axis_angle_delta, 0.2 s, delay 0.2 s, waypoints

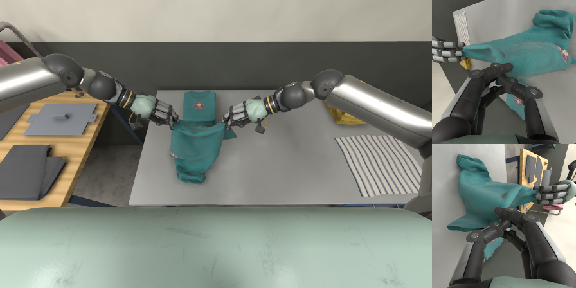R 482 -46 1079, 1 82 -57, 1 57 82, 0, tips 0 2 141, 23 -7 141, 0 16 149, -23 -7 141. L 483 162 1081, 0 -71 -71, -1 71 -71, 0, tips 0 -2 140, 23 6 141, 0 -16 149, -23 4 141. Base. Head 0 60. Camera 122 1 1548, 49 0 -87, 0 -100 0

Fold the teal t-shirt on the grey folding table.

right position: 0.0 0.0 3.0; rotation: -0.80 -0.37 0.47 0.5; thumb: 0.0 1.3 -0.8; index: 0.0 0.0 0.0; middle: 0.0 -2.3 -0.9; ring: 0.0 0.1 0.1
left position: 0.0 0.1 3.0; gripper: 0.0; thumb: 0.0 -1.1 -0.7; index: 0.0 0.0 0.0; middle: 0.0 2.2 -0.9; ring: 0.0 -0.1 0.1
base: 0.0 0.1 0.0
head: 0.1 -0.1
